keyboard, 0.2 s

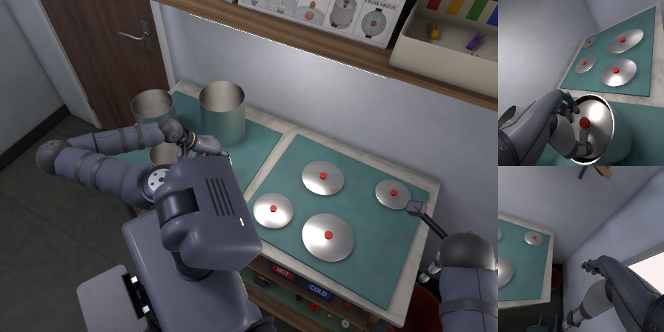R 402 677 259, 0 100 0, 86 0 51, 96, tips 15 -12 123, 21 106 124, 4 106 125, -13 107 122, -28 104 102. L -117 966 722, 5 100 2, -96 5 -26, 20, tips 17 -21 107, 17 -69 107, 6 -44 73, -10 -41 64, -22 -40 57. Base. Camera 1113, 1 80 59, 100 -1 0

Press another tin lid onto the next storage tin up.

L> d2 r21 w8 k1 j2 x1 index 0 -2 0 ring 0 0 1
